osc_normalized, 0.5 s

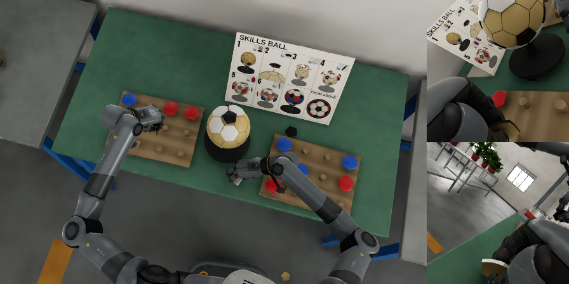R 497 36 798, -5 37 -93, -12 92 37, 0, tips 18 41 122, 24 57 124, 6 56 124, -14 42 56. L 608 343 928, 1 1 -100, -64 76 1, 0, tips 17 -40 123, 24 -54 125, 6 -56 124, -14 -42 56. Base. Camera 103 66 2334, 32 4 -95, 13 -99 0

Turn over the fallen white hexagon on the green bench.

[0.008, -0.035, 0.018, 0.000, 0.000, 0.000, 0.90, -0.001, -0.030, 0.002, 0.001, 0.033, 0.001, 0.000, 0.033, 0.001, 0.000, 0.000, 0.000, 0.000, 0.000, 0.000, 0.000, 0.000, 0.000, 0.99, 0.000, 0.000, 0.000, 0.000, 0.000, 0.000, 0.000, 0.000, 0.000, 0.000, 0.000, 0.000, 0.000, 0.000, 0.000]
